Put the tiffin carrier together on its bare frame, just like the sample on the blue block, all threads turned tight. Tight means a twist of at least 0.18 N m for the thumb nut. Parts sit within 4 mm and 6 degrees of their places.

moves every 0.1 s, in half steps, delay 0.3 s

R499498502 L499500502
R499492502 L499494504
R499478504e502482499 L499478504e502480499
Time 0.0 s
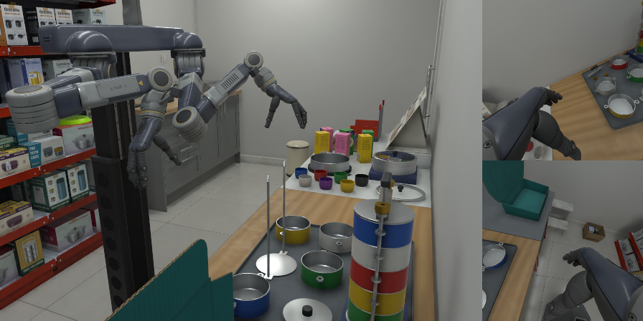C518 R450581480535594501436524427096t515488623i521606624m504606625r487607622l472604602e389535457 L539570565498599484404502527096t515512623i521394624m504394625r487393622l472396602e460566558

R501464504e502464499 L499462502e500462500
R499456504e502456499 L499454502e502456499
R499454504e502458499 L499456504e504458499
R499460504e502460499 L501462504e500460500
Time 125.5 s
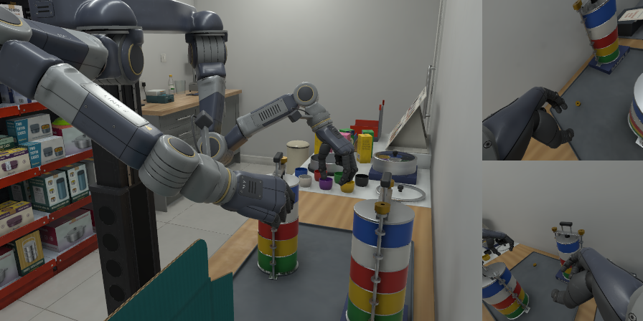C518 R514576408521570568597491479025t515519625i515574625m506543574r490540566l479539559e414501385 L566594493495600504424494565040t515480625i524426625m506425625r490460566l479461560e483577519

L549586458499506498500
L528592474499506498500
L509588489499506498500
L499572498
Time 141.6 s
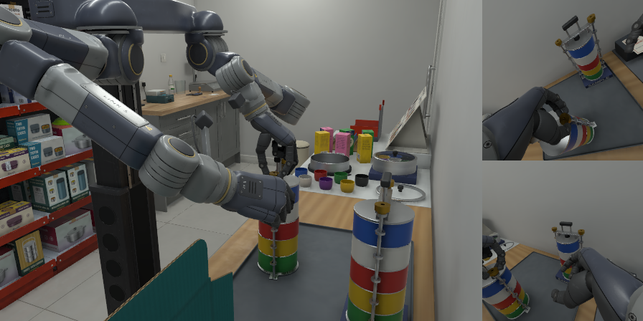C518 R514576408521570568597491479025t515519625i515574625m506543574r490540566l479539559e414501385 L520576459489599502403489520018t515469623i524437625m506436625r490459562l479461556e537548526

L499498504501602502500r499499497l500500498
L497498503501604502500
L496500501498604501500t500487496l500499499
L496500501498604501500
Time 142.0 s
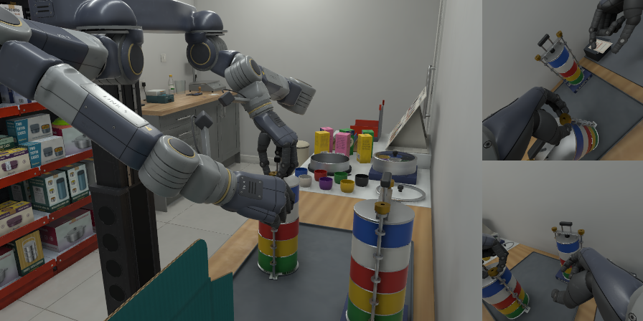C518 R514576408521570568597491479025t515519625i515574625m506543574r490540566l479539559e414501385 L520576459492599508424488564018t515470624i524437625m506437625r491460559l479460553e544542537

L497498503498602501500
L499498502498602501500t500488497m500505499r500499499l500499499
L499498502500602500500
L499500502500604500500
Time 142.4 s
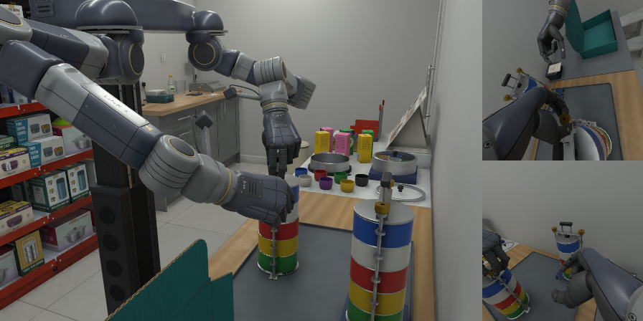C518 R514576408521570568597491479025t515519625i515574625m506543574r490540566l479539559e414501385 L520576459500599513493487599018t516470624i524437625m506437624r490459557l479459552e546540550

L499500502500606500500e500482446
L499500504500606500500t499489497i499505499r500499499
L499500504500608500500t499490497m500504498e497466426
L497500505500608500500t498491497e493458421
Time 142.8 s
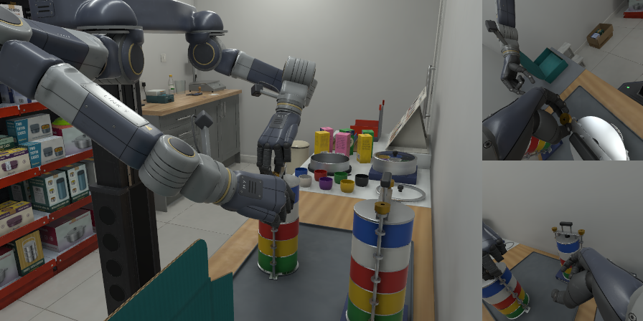C518 R514576409521570568597491479025t515519625i515574625m506543574r490540566l479539559e414501385 L520576459508599509565488575018t516470624i524437625m506437625r490458556l478458551e547538546

L499500504500608500500
L499500504502584499500t499496499i500503499m500502499
L497498505502540499500t500500501i500501500m500501500
Lt500502500i500498500m500499500
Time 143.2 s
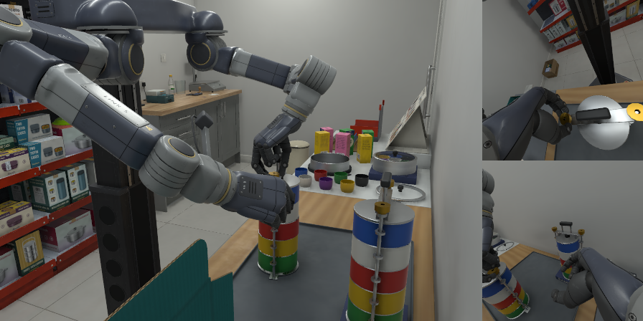C518 R514576408521570568597491480025t515519625i515574625m506543574r490540566l479539559e414501385 L520576459511599500599489504018t516470624i524437625m506437625r490457556l478458551e546531531

Lt500502500i500497500m500497500
Lt500503500i500496500m500496500
L499500502t500503500i500497500m500496500
Li500497500m500497500r500502502l500501502
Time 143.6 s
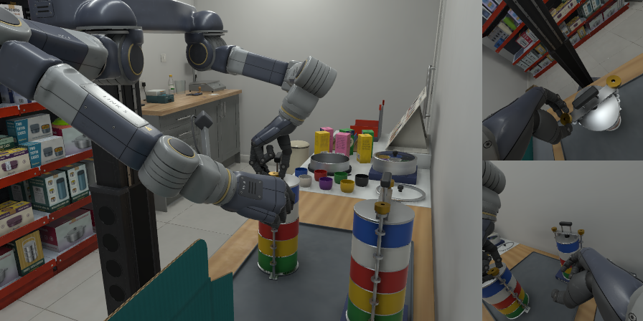C518 R514576408521570568597491479025t515519625i515574625m506543574r490540566l479539559e414501385 L520576459510599496594489467020t516471625i524436626m506436625r490457556l478458551e544529523

Lt499502500r500501503l500501503
Lr500502507l501503504
Li499500500r500501506l501501505
Lr500501503
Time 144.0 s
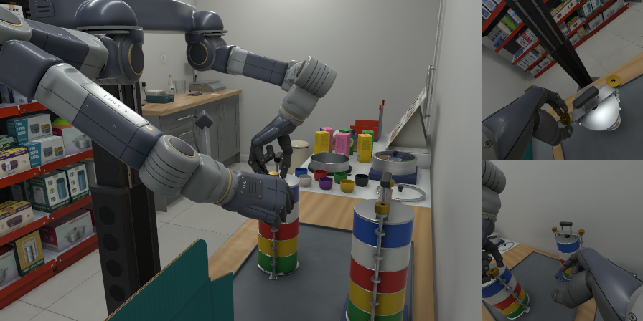C518 R514576408521570568597491480025t515519625i515574625m506543574r490540566l479539559e414501385 L520576459510599496594489467028t516474624i524432625m506432625r490458556l478459551e544529523

Lr500500502l500500503
Lr500500502
Ll500500502
Lr500500502
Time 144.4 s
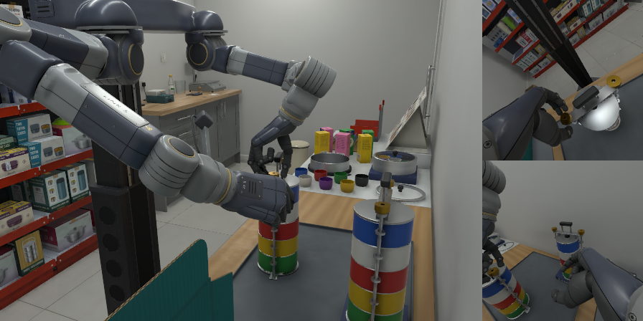C518 R514576408521570568597491479025t515519625i515574625m506543574r490540566l479539559e414501385 L520576459510599496594489467029t515475624i524431625m506431625r490460563l479461557e544529523

L501498502499478498500r500500502e506498513
L501494502499440498500
L501488502500414500500e518514557
L501484502500406500500e517514564
L498486501500406500500e513514563
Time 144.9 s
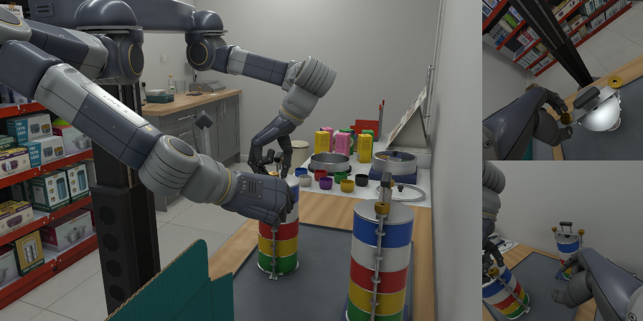C518 R514576408521570568597491479025t515519625i515574625m506543574r490540566l479539559e414501385 L520576458511599497596488473029t515475624i523431625m506431625r490460565l478461559e544529524

L495490497500406500500e509512558
L497496497500406500500e506508552
L498500499500406500500
L499498502498404501500
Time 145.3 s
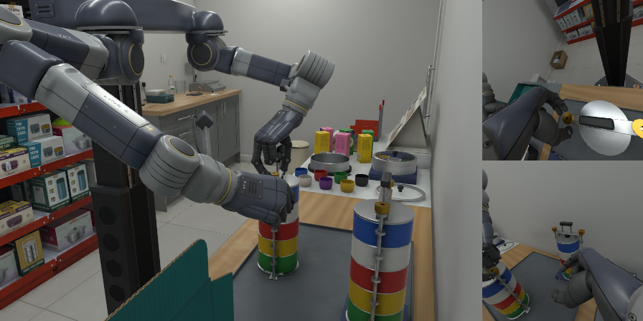C518 R514576409521570568597491480025t515519625i515574625m506543574r490540566l479539559e414501385 L520573458511599505591488540029t515475624i523431625m506431625r490460566l478461559e548532538

L499498504498404501500
L501498502500406500500e504492507
L501500502500406500500
L501500504500404500500
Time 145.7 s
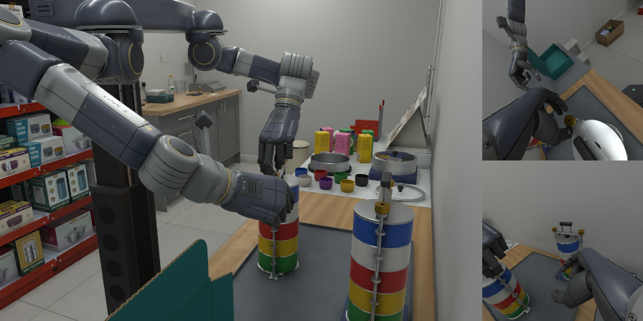C518 R514576408521570568597491479025t515519625i515574625m506543574r490540566l479539559e414501385 L520573458505599511541488590029t515475624i523431625m506431625r490460566l478461559e549533548

L500500506500404500500e495504458
L500504508500404500500
L502510506500404500500e485510436
L502514506500404500500e479512429
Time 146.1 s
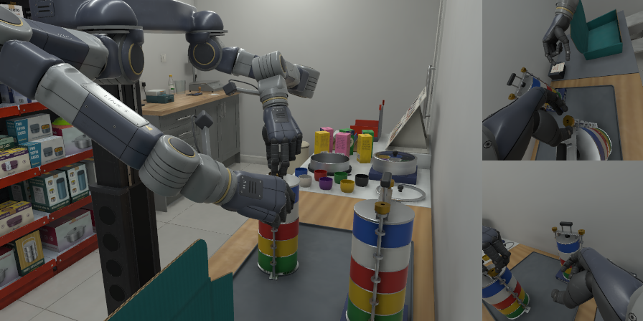C518 R514576409521570568597491480025t515519625i515574625m506543574r490540566l479539559e414501385 L520573458496599512470488595029t515475624i523431625m506431625r490460566l478461559e549533547

L500514506502404499500e476506428
L499508504502426499500t500495500i500505500m500504500e485490444
L499502502500466500500e495486472
Li500505500m500504500
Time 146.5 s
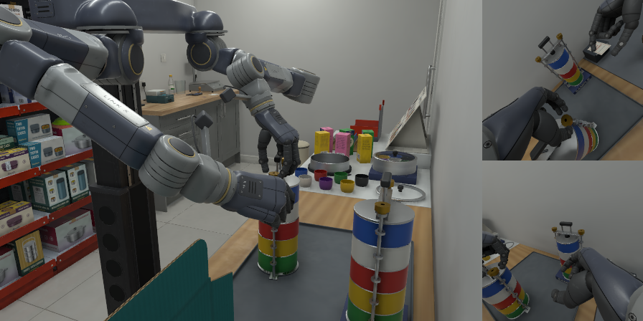C518 R514576408521570568597491480025t515519625i515574625m506543574r490540566l479539559e414501385 L520575459489599506415488551029t515475624i523431625m506431625r490460566l478461559e546535534

Li500501500m500501500
Lt501491498i500503499m500503499r500500498l501500499
Lt501489497i500504498m500504498r500500497l501500497
Lt500490497
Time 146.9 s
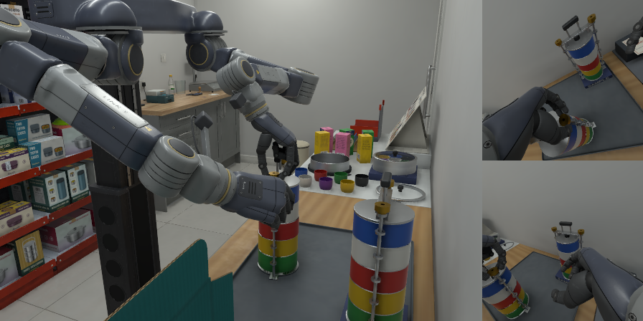C518 R514576408521570568597491479025t515519625i515574625m506543574r490540566l479539559e414501385 L520576458488599502403488519022t515472625i523436625m506434625r490460566l478461559e544534527

Lt500490497i499504499r500500497
L499498502500524500500r500500497l500500498
L499498502500568500500t501489497i499504499m500504499l500500498
L499498502500596500500i499505499r500500497l500499498e529482575
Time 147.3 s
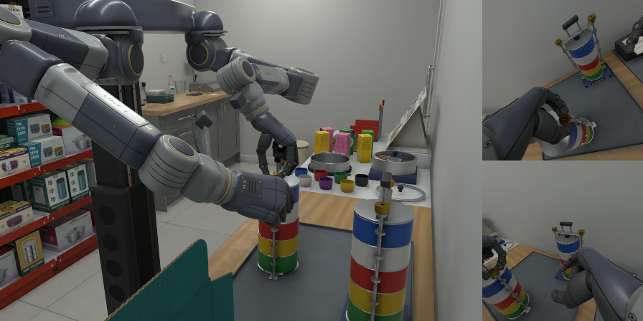C518 R514576408521570568597491480025t515519625i515574625m506543574r490540566l479539559e414501385 L520576459488599502403488520019t516470624i524437625m506436624r490460563l479460557e544534526

L499498502500606500500t501487496i499507498m500506498r500500497l501499498
L499500502500606500500t500485496m500507498l500499498e519484578
L499500502498604501500t500484495i499508498r500499498l500499498
L499498502498600501500t499485496i499507498r500499498l500499498e512472553
